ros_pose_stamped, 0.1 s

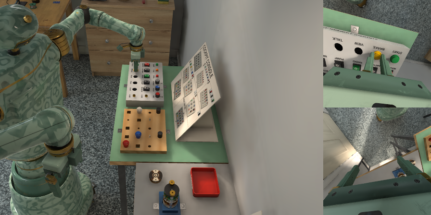R 425 -307 260, 0 0 -100, 0 100 0, 110. L 335 541 42, -1 0 -100, -28 96 1, 18. Base. Camera 763 -707 969, -16 72 -68, 96 26 5
right_pose: {position: {x: 0.4247, y: -0.3074, z: 0.2597}, orientation: {x: 0.000, y: -1.000, z: 0.000, w: 0.000}}
right_gripper: {position: 0.1100}
left_pose: {position: {x: 0.3345, y: 0.5412, z: 0.0417}, orientation: {x: 0.142, y: -0.990, z: -0.002, w: 0.005}}
left_gripper: {position: 0.0180}
base: {forward: 0.0000, left: 0.0000, turn_left: 0.000}

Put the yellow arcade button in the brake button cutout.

right_pose: {position: {x: 0.4244, y: -0.3081, z: 0.2594}, orientation: {x: 0.000, y: -1.000, z: 0.000, w: 0.000}}
left_pose: {position: {x: 0.3344, y: 0.5401, z: 0.0442}, orientation: {x: 0.142, y: -0.990, z: -0.002, w: 0.005}}
left_gripper: {position: 0.0330}
base: {forward: -0.0001, left: 0.0000, turn_left: 0.000}
